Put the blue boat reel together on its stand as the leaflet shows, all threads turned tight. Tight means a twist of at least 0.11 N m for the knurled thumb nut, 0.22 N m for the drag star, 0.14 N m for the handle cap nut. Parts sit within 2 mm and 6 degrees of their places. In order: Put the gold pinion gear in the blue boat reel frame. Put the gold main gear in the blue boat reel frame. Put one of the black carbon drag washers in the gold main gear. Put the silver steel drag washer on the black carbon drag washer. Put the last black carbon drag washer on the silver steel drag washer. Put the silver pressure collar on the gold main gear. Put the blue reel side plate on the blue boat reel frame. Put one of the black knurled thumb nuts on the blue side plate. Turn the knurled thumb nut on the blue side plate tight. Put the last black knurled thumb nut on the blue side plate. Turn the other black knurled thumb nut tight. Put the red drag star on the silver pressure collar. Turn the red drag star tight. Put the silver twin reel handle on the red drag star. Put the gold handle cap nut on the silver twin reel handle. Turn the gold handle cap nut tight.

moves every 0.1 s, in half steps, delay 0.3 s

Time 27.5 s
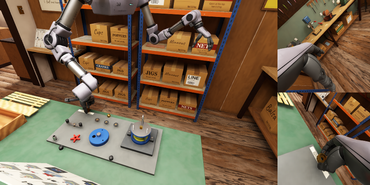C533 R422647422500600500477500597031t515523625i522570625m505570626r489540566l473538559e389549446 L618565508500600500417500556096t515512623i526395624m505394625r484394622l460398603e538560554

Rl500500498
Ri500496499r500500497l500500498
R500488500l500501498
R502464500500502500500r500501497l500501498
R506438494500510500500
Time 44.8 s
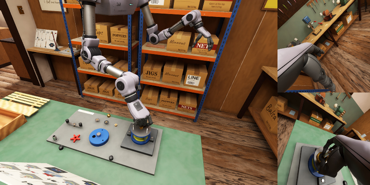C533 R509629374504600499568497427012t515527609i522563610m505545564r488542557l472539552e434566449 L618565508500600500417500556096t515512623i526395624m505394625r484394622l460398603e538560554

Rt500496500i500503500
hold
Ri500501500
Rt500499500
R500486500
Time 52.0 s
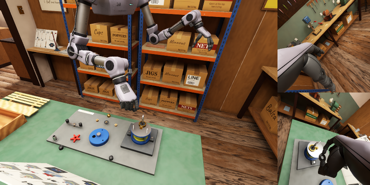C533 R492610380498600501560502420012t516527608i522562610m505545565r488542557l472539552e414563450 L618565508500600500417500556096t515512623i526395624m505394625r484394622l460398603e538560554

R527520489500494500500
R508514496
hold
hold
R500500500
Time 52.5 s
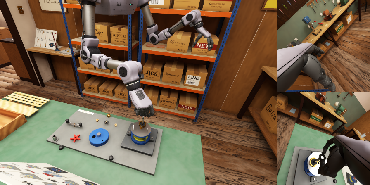C533 R509613374497600502568503427012t516527608i522562610m505545565r488542557l472539552e433566446 L618565508500600500417500556096t515512623i526395624m505394625r484394622l460398603e538560554

hold
R500502502498498498500
R498504502498498496500
R498510502
R500516500
R500518500
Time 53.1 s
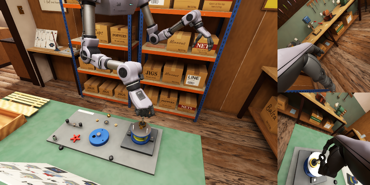C533 R509614374498600501568502427012t516527608i522562610m505545565r488542557l472539552e433566446 L618565508500600500417500556096t515512623i526395624m505394625r484394622l460398603e538560554

R500520500
R500524500
R500530500
R500534500
R500540500
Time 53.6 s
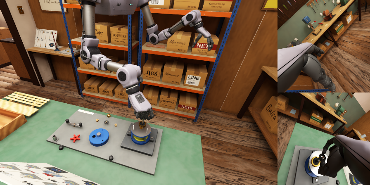C533 R509618374499600501568501427012t516527608i522562610m505545565r488542557l472539552e433566447 L618565508500600500417500556096t515512623i526395624m505394625r484394622l460398603e538560554

R500536502
R500526502
R500512500
R500504500
hold
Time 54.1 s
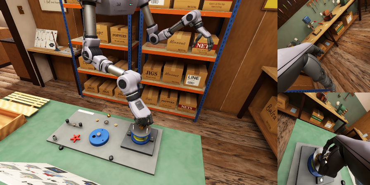C533 R509628374499600501568501427012t516527608i522562610m505545565r488542557l472539552e435566447 L618565508500600500417500556096t515512623i526395624m505394625r484394622l460398603e538560554

hold
Rt500501499i500497499
Rt500499500i500499500
Ri500501500
hold
Rt500499500i500502500
Rt500497500i500505500m500499504r500499504l500499503
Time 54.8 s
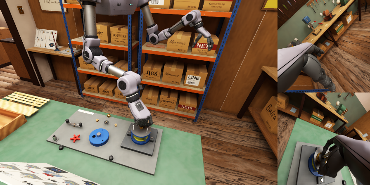C533 R509629374499600501568501427012t516526608i522562610m505545565r488542557l472539552e436566448 L618565508500600500417500556096t515512623i526395624m505394625r484394622l460398603e538560554

Rt500499500m500499507r500499505l500499505
Rm500499507r500499505
Rt500501500m500500505r500499505l500499504
Rt500501500i500501500m500500503
R500488500r500499503l500499502
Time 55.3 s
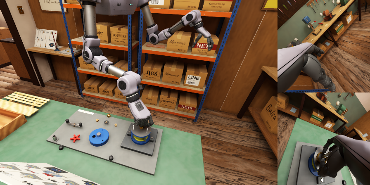C533 R509629374499600501568501427016t515524608i523566610m505544568r488541560l473538555e436566448 L618565508500600500417500556096t515512623i526395624m505394625r484394622l460398603e538560554

R500466500l500500501
R496442500t500497500i500503500
R492422502i500503500
R469432512i500503500
R436460527
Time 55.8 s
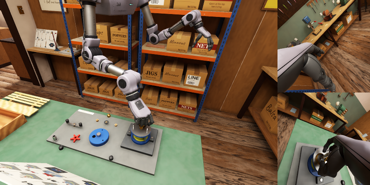C533 R509625374499600501568501427016t516525608i523568610m505544574r489540566l473537559e435566448 L618565508500600500417500556096t515512623i526395624m505394625r484394622l460398603e538560554

R416494535
R410512537
R412524537
R412532537500498498500
R414540535
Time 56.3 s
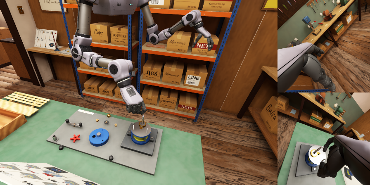C533 R497612379499600500568501427020t515522608i523571610m505544574r489540566l473538559e418564449 L618565508500600500417500556096t515512623i526395624m505394625r484394622l460398603e538560554

R416544533500500500500
R422552534
R428558530
R438564527
R451568521
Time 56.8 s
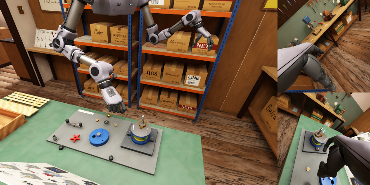C533 R475620388500600500569500428020t515522608i523571610m505544574r489540566l473538559e393554454 L618565508500600500417500556096t515512623i526395624m505394625r484394622l460398603e538560554

R469562512
R488546505
R496528502
R498512500
hold
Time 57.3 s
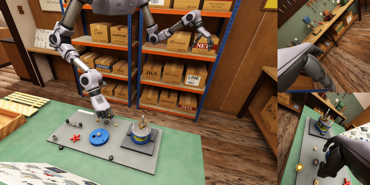C533 R458638395500600500569500427020t515522608i523571610m505544574r489540566l473538559e389551460 L618565508500600500417500556096t515512623i526395624m505394625r484394622l460398603e538560554

hold
hold
R502512500498500498500
R502524500
R500530502
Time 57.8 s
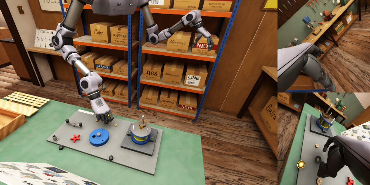C533 R458642395500600500569500427020t515522608i523571610m505544574r489540566l473538559e391552461 L618565508500600500417500556096t515512623i526395624m505394625r484394622l460398603e538560554

R500528500
R500520500
R500512500
hold
hold
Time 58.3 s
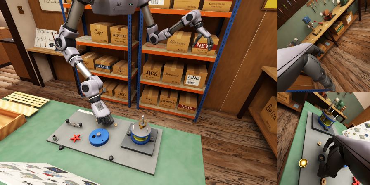C533 R458648395501600499569499427020t515522608i523571610m505544574r489540566l473538559e394555462 L618565508500600500417500556096t515512623i526395624m505394625r484394622l460398603e538560554

Rt500502500i500498500
Rt500506500i499495500
R500500500t500509500i499491500
Rt500510500
Rt500499499i500499499r500500499
Rt501500499i500498498m500500497r500500497l500500497
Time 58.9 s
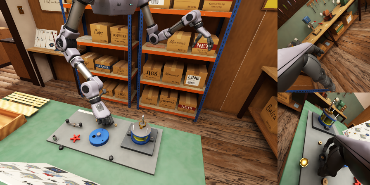C533 R458649395501600499569499427016t515525608i523568610m505544574r489540566l473538559e395555462 L618565508500600500417500556096t515512623i526395624m505394625r484394622l460398603e538560554

Rt501500498
Rt501502499i500497499m500500497r500500497
Rt500503499i500496499m500500497r500500497l500500498
Rt500504499m500500497l500500498
Rm500500497r500500497l500500498
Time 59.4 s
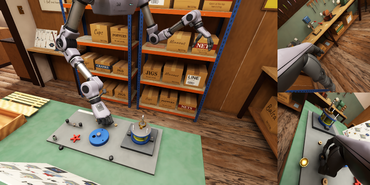C533 R458649395501600499569499427011t516528608i522564609m505544571r489540563l473538557e395555462 L618565508500600500417500556096t515512623i526395624m505394625r484394622l460398603e538560554

R500496500m500500497r500501497l500500498
R500476500m500500497l500501498
R502450500i500496499
R510426497m500501498r500501499
R523408489
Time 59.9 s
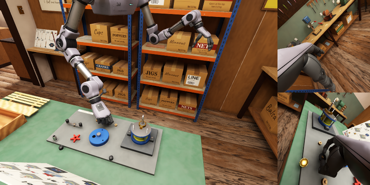C533 R458648395501600499569499427010t515528608i522563609m505544567r489540559l473538554e395555462 L618565508500600500417500556096t515512623i526395624m505394625r484394622l460398603e538560554

R541406482t501505499i500495498r500501499l500501499
R555418477
R572428472
R580440468
R586452465
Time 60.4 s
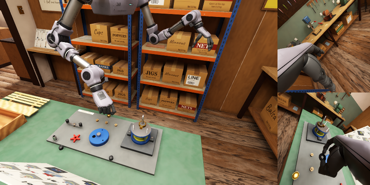C533 R464626392501600499569499427011t515528608i522563610m505545564r488542557l473539552e387549458 L618565508500600500417500556096t515512623i526395624m505394625r484394622l460398603e538560554

R592462463
R594472461498502500500
R594480461
R592490463
R580500466
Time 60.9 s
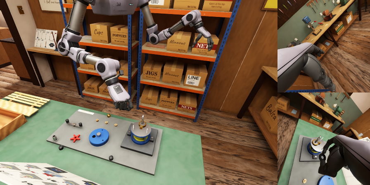C533 R487612383501600499569499427011t516528609i522563610m505545564r488542557l472539552e403558451 L618565508500600500417500556096t515512623i526395624m505394625r484394622l460398603e538560554

R555510477
R533516488
R512512497
hold
R500500498498500498500
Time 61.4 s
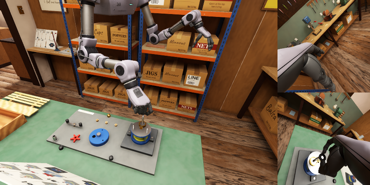C533 R508612375501600499568499427011t516528609i522563610m505545564r488542557l472539552e429566447 L618565508500600500417500556096t515512623i526395624m505394625r484394622l460398603e538560554

hold
hold
R498504500502500502500
R498506500
R498512498
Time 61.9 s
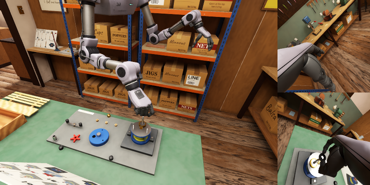C533 R509613375501600498568498427011t516528609i522563610m505545564r488542557l472539552e431566448 L618565508500600500417500556096t515512623i526395624m505394625r484394622l460398603e538560554

R500516500
R500518500
R500520500
R500524500
R500528500
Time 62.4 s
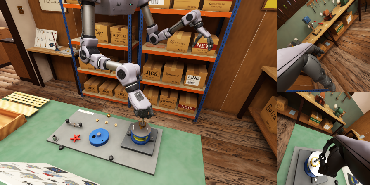C533 R509616375500600499568499427011t516528609i522563610m505545564r488542557l472539552e432566447 L618565508500600500417500556096t515512623i526395624m505394625r484394622l460398603e538560554

R500536500
R500542500
R500536500
R500524500
R498512500
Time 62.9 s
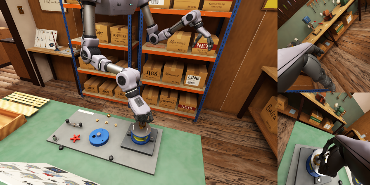C533 R509624374500600499568499427011t516528609i522563610m505545564r488542557l472539552e433566448 L618565508500600500417500556096t515512623i526395624m505394625r484394622l460398603e538560554

R500504500
hold
hold
R500500500502498500500t500504499i500497499
Rt500501500i500499500
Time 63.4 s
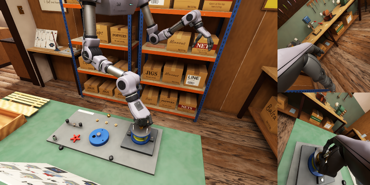C533 R509629374500600499568499427011t516528609i522563610m505545564r488542557l472539552e435566449 L618565508500600500417500556096t515512623i526395624m505394625r484394622l460398603e538560554

R500498500500500500500t500499500i500501500
hold
Rt500498500i500502500
Rt500497500i500504500m500499504r500499503l500499503
Rt500498500m500500506r500499505l500499504
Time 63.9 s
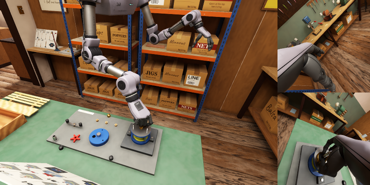C533 R509628375500600500569499427011t515528609i522563610m505545564r488542557l472539552e435566448 L618565508500600500417500556096t515512623i526395624m505394625r484394622l460398603e538560554

Rm500500506r500498506l500499505
Rm500500505r500499505l500499504
Rm500499504r500499504l500499503
R498496500
R494480500500504500500l500500501
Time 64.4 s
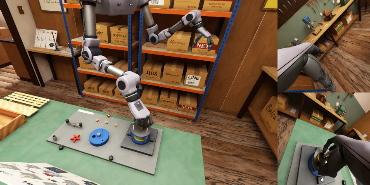C533 R509629375500600500569499427015t515525609i523567610m505544570r489541562l473538556e435566448 L618565508500600500417500556096t515512623i526395624m505394625r484394622l460398603e538560554

R482464497500510500500m500500501l500500501
R450466495500522500500
R420476494500530500500
R410490495500532500500
R424502494500528500500
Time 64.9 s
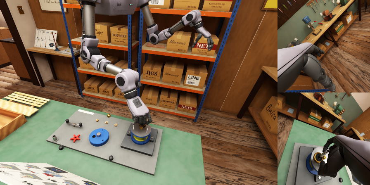C533 R506623374501600499564499424015t515525609i523567610m505543574r489540566l473538559e432566448 L618565508500600500417500556096t515512623i526395624m505394625r484394622l460398603e538560554

R454516495500520500500
R476524499500512502500
R494518502
R500506500
hold
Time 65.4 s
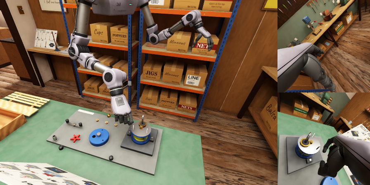C533 R488623372501600499545499411015t515525609i523567610m505543574r489540566l473537559e416563449 L618565508500600500417500556096t515512623i526395624m505394625r484394622l460398603e538560554

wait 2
Rt500498503i500504505m500500504
Rt500488512i501516514m500505523
Rt499474515i502530515m500528544
Rt500471512i503529509m500552545
Rt500474503i502522501m500553528
